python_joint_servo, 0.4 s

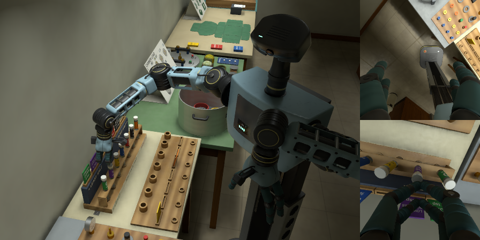R joints 46 72 -60 86 -106 73 140, 468 -468 197, 8 -6 -99, 59 80 0, 0, tips 19 -4 131, 19 7 131, -19 4 131, -19 -7 130. L joints 146 59 -114 121 -54 98 -32, 347 217 527, 0 0 -100, 0 -100 0, 112, tips 19 66 131, 19 -66 131, -19 -66 131, -19 66 131. Torso joints 869. Base. Camera 854 563 1189, -49 -64 -59, -81 59 2
right.servo_j([0.798, 1.262, -1.050, 1.508, -1.853, 1.266, 2.439])
right.gripper.move(0.000)
right.move_thumb(0.019, -0.004, 0.131)
right.move_index(0.019, 0.007, 0.131)
right.move_middle(-0.019, 0.004, 0.131)
right.move_ring(-0.019, -0.007, 0.130)
left.servo_j([2.555, 1.033, -1.995, 2.106, -0.940, 1.718, -0.555])
left.gripper.move(0.112)
left.move_thumb(0.019, 0.066, 0.131)
left.move_index(0.019, -0.066, 0.131)
left.move_middle(-0.019, -0.066, 0.131)
left.move_ring(-0.019, 0.066, 0.131)
torso.move(0.869)
base.move(0.000, 0.000, 0.000)

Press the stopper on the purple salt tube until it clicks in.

right.servo_j([0.756, 1.219, -1.069, 1.413, -1.858, 1.192, 2.391])
right.move_thumb(0.019, 0.001, 0.130)
right.move_index(0.019, -0.001, 0.128)
right.move_middle(-0.019, -0.002, 0.129)
right.move_ring(-0.019, -0.001, 0.128)
left.servo_j([2.547, 1.014, -1.996, 2.092, -0.940, 1.711, -0.557])
